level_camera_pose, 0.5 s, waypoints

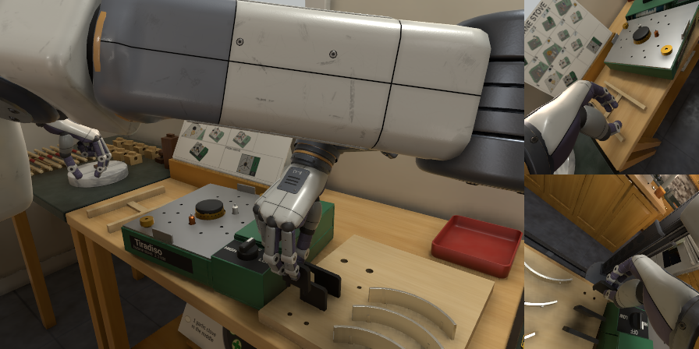R 35 296 439, -2 100 -2, -66 -2 -75, 2, tips 15 39 125, 24 56 125, 5 56 125, -10 41 59, -21 40 53. L -404 268 787, 0 100 -1, -93 0 -36, 24, tips 15 -28 124, 24 -67 125, 6 -67 125, -10 -40 66, -22 -39 60. Base. Camera 1186, -1 34 94, 100 3 0
R509574360498600498434498425002t500500500i500500500m500500500r500500500l500500500 L399567447500600499407500464024t500500500i500500500m500500500r500500500l500500500 B500500500

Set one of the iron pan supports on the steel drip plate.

R495562382498600498421498438000t502522491i498491496m500490495r500501497l501500499 Lm500501500
